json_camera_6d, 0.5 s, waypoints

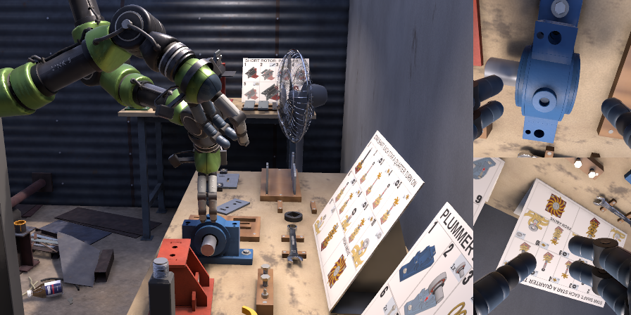R -4 -35 902, 53 75 40, -55 -6 83, 26, tips 0 -22 145, 12 22 146, -12 21 147. L -62 114 1191, 2 97 23, 0 -23 97, 80, tips 0 50 145, 12 -47 146, -12 -48 146. Base. Camera 1350, 0 -96 -27
{"right": {"position": [-0.004, -0.035, 0.902], "rotation": [-0.645, 0.663, -0.380, -0.551, -0.059, 0.832], "gripper": 0.026, "thumb": [0.000, -0.022, 0.145], "index": [0.012, 0.022, 0.146], "middle": [-0.012, 0.021, 0.147]}, "left": {"position": [-0.062, 0.114, 1.191], "rotation": [-1.000, 0.016, 0.001, -0.003, -0.233, 0.973], "gripper": 0.080, "thumb": [0.000, 0.050, 0.145], "index": [0.012, -0.047, 0.146], "middle": [-0.012, -0.048, 0.146]}, "base": [0.000, 0.000, 0.000]}

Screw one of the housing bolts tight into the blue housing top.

{"right": {"position": [0.029, 0.081, 0.993], "rotation": [-0.654, 0.454, -0.606, -0.713, -0.100, 0.694], "gripper": 0.026, "thumb": [0.000, -0.022, 0.145], "index": [0.012, 0.021, 0.146], "middle": [-0.012, 0.021, 0.147]}, "left": {"position": [-0.130, 0.072, 1.294], "rotation": [-0.746, 0.177, -0.642, -0.620, 0.171, 0.766], "gripper": 0.080, "thumb": [0.000, 0.049, 0.145], "index": [0.012, -0.048, 0.146], "middle": [-0.012, -0.048, 0.146]}, "base": [0.000, 0.000, 0.000]}
